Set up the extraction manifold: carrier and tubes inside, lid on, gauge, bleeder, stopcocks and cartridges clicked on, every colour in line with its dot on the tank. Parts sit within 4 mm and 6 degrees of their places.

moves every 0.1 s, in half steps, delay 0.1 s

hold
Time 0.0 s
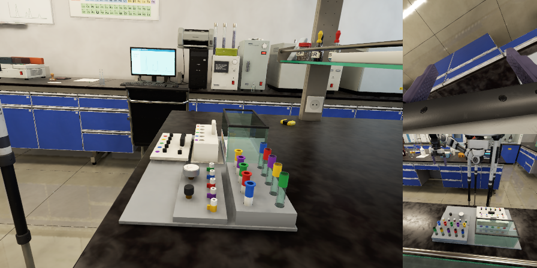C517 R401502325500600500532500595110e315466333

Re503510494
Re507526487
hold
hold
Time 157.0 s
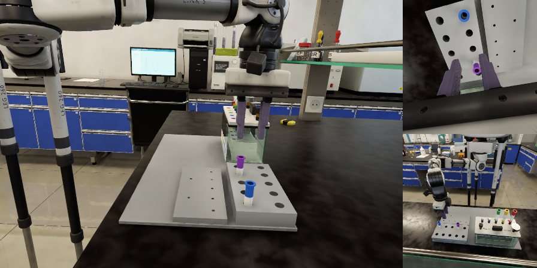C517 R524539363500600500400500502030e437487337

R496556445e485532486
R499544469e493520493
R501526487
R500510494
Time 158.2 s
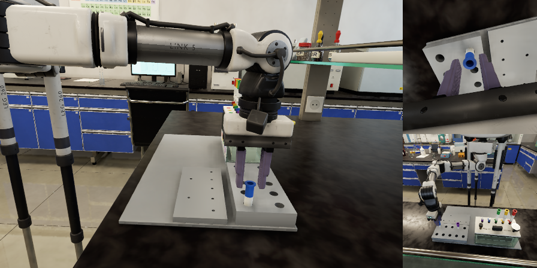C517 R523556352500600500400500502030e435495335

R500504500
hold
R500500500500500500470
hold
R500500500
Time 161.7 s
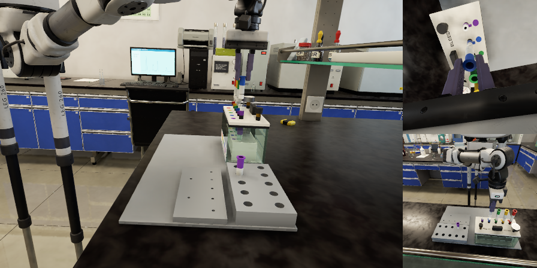C517 R530514431500600500400500502020e465470370

R500512503
R499512501
R500512500
R501512499
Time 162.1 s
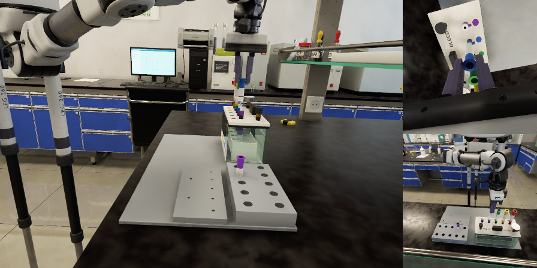C517 R530516431500600500400500502020e465471370

R501516499
R500518500
R500522500
R501524499
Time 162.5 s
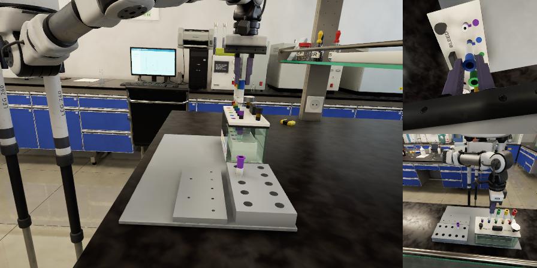C517 R529517431501600500400501502020e466471369

R501526499
R501524499
R501530499
R503504500500500500500
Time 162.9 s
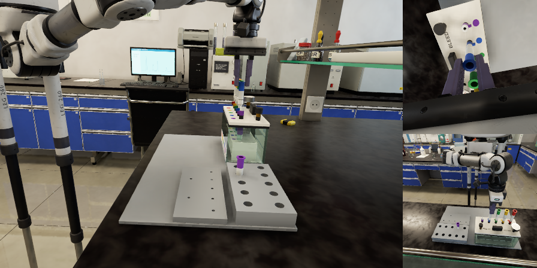C517 R529517431501600500400501502020e466472369

R503502500500500503500
hold
hold
hold
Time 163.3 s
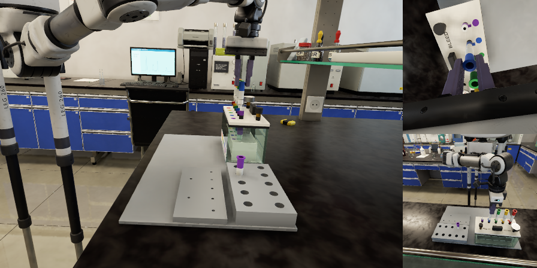C517 R530518431500600500400500502020e466473369

hold
R500500497
hold
R500498497
R500498500
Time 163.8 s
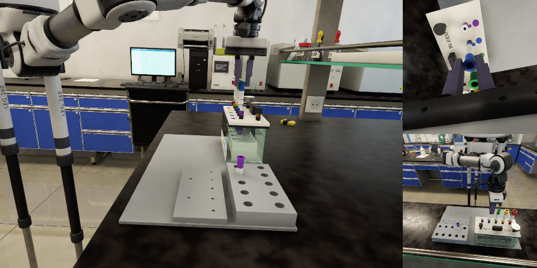C517 R530517431500600500400500502020e466473369

hold
hold
R500500500
R500502500500500500510
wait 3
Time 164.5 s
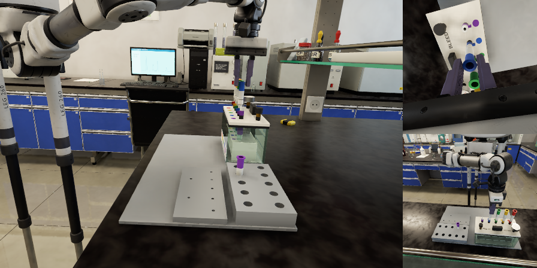C517 R530518431500600500400500502030e466473369

R500498500
R500482500
R500464497
R498458485
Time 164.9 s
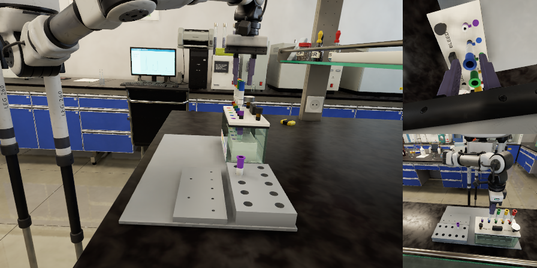C517 R530514431500600500400500502030e466471370

R497466465e481478485
R494496435
R492528414
R492552406
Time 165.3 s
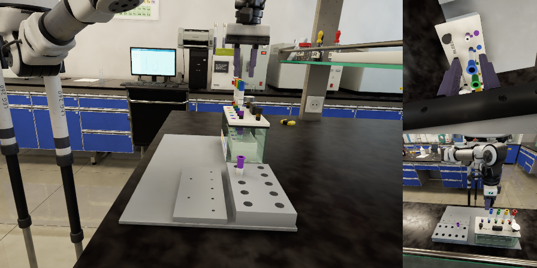C517 R528513420500600500400500502030e461471363

R493564407e463534439
R490570410e461534442
R490574413e459534447
R492578417e462540452
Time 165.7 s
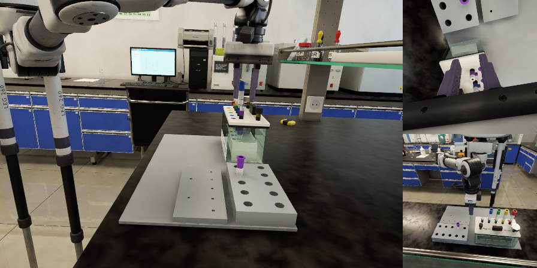C517 R526526401500600500400500502030e453478351

R494582421e466542458
R494586429e467544462
R495584441e472542469
R495570461
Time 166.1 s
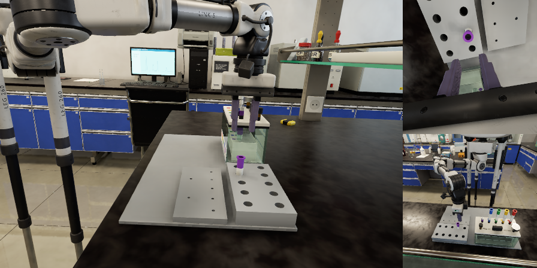C517 R525541388500600500400500502030e447485345

R498552479
R498528493
hold
hold
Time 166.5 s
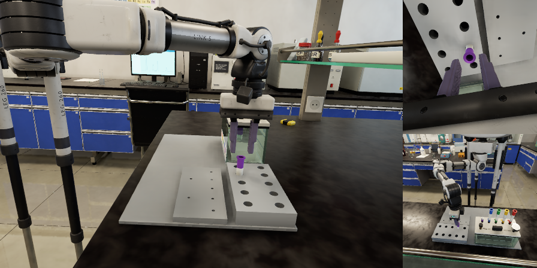C517 R524550384500600500400500502030e445491342

R500500500
hold
R500510500
R500524500
R500532500
R501526499
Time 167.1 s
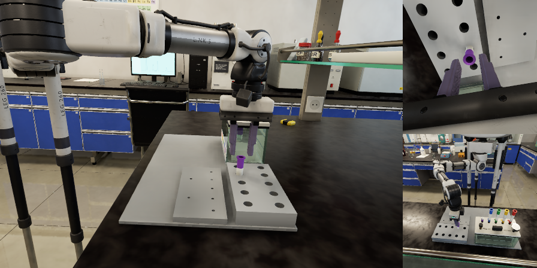C517 R524553384500600500400500502030e445492342

R500516500
hold
hold
hold
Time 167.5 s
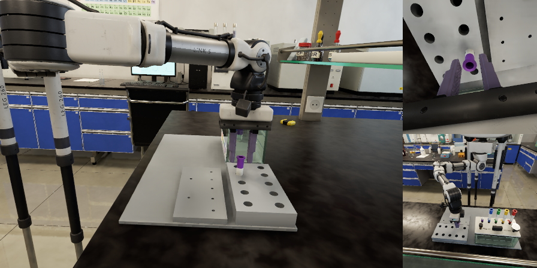C517 R524556384500600500400500502030e445494341

R500500500500500500470
hold
hold
hold
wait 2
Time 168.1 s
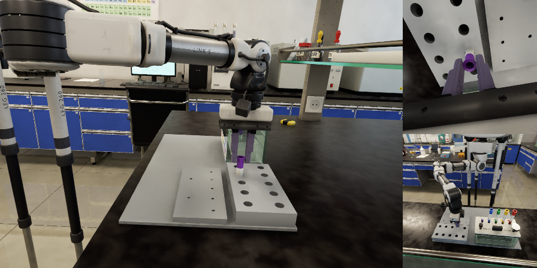C517 R524556384500600500400500502020e445494341

R500492500e501490501
R500476500e499480501
R500450500e496468502
R500426500
R502408507
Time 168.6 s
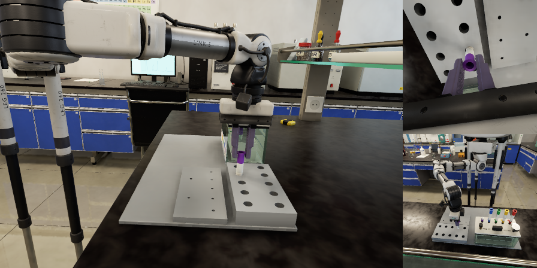C517 R524550384500600500400500502020e445489342

R504404520
R505406539e515448525
R508412556
R509420568
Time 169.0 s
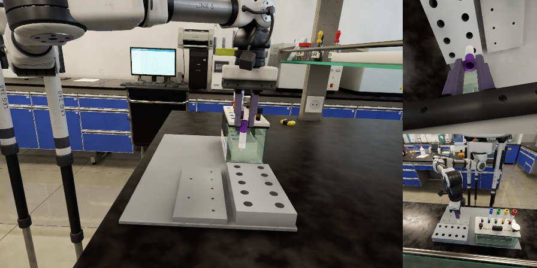C517 R525533388500600500400500502020e446482345

R509428576
R509434582e536462549
R510438587e535460554
R510450587
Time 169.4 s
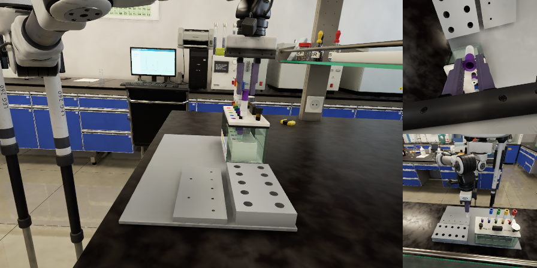C517 R527518403500600500400500502020e453474353

R509468585
R509494568
R505516542
R502522518
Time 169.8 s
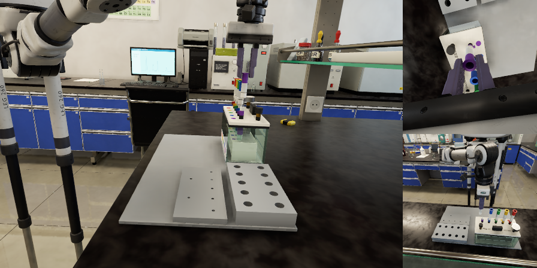C517 R529511420500600500400500502020e462471364

R500514506
R501504501
hold
hold
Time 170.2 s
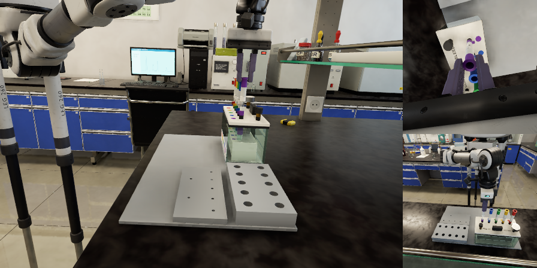C517 R529514422500600500400500502020e462472364

hold
R500504500e497494500
R501510499
R500512497
R499512499
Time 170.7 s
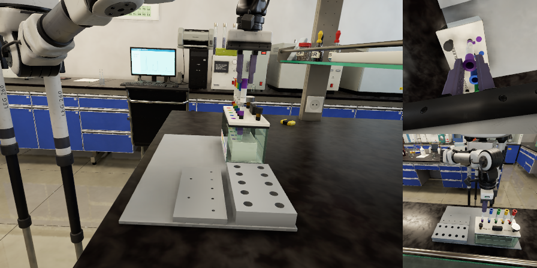C517 R530515422500600500400500502020e462471364

R500512500
R500516500
R500518500
R500522500
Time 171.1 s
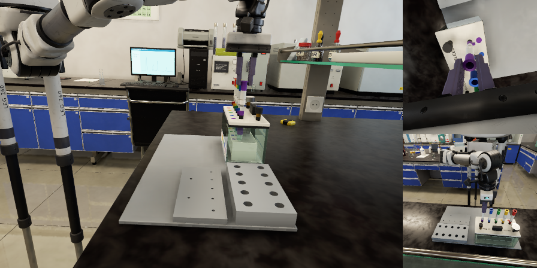C517 R529516421500600500400500502020e462472364

R501524499
R501526499
R500524500
R500530500
